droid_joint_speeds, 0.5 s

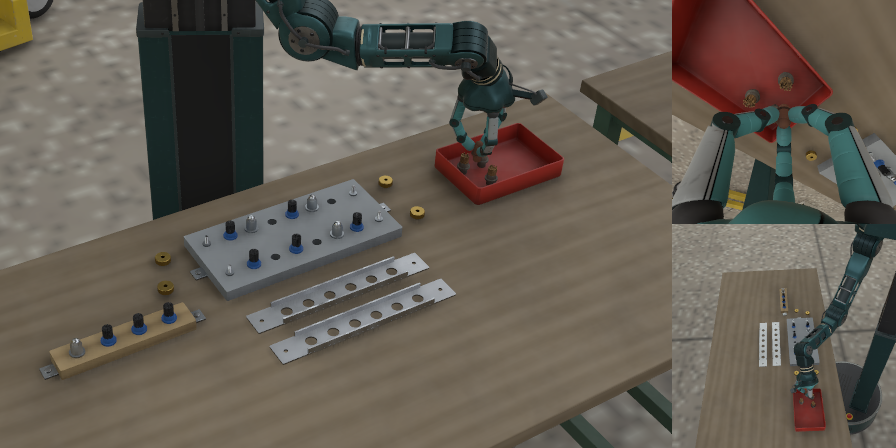R joints -76 28 70 33 -74 124, 149 498 85, 0 0 -100, 63 -78 0, 14, tips 0 -15 151, 13 7 151, -13 7 151. Torso joints 813. Base. Camera 1784 60 1229, -77 9 -63, 8 100 4

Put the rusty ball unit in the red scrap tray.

[0.01, 0.02, -0.34, 0.07, 0.26, -0.20, 1.00, 0.000, 0.000, 0.000, 0.000, 0.000, 0.000, 0.000, 0.000, 0.000, 0.000, 0.000, 0.000, 0.000]
